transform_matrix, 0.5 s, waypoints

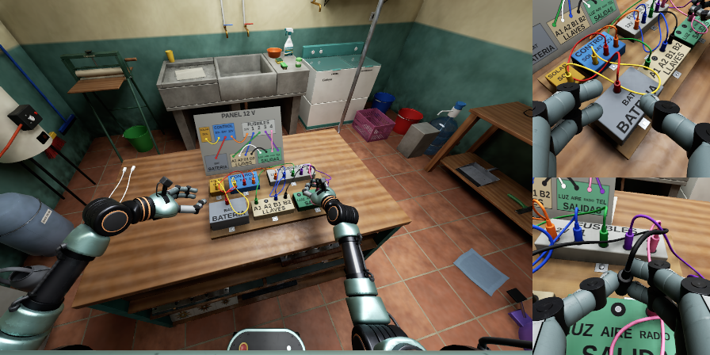R 652 -185 123, 88 21 -42, 29 -94 15, 5, tips 0 -10 144, 12 12 146, -12 12 146. L 498 222 241, 63 -52 -58, -64 -77 0, 32, tips 0 25 146, 12 -24 147, -12 -24 146. Base. Head 0 48. Camera 132 1 746, 67 0 -74, 0 -100 0
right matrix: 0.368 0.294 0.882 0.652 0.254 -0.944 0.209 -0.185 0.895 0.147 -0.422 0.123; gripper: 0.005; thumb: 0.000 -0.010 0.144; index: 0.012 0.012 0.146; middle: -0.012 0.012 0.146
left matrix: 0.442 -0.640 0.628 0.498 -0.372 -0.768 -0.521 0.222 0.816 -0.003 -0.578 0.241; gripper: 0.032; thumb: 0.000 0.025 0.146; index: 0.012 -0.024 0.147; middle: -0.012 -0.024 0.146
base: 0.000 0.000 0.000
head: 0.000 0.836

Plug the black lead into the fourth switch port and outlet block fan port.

right matrix: 0.413 0.322 0.852 0.651 0.303 -0.931 0.204 -0.184 0.859 0.174 -0.482 0.101; gripper: 0.000; thumb: 0.000 0.006 0.136; index: 0.012 -0.001 0.141; middle: -0.012 -0.002 0.140
left matrix: 0.442 -0.640 0.628 0.498 -0.371 -0.768 -0.521 0.222 0.817 -0.003 -0.577 0.241; middle: -0.012 -0.023 0.146
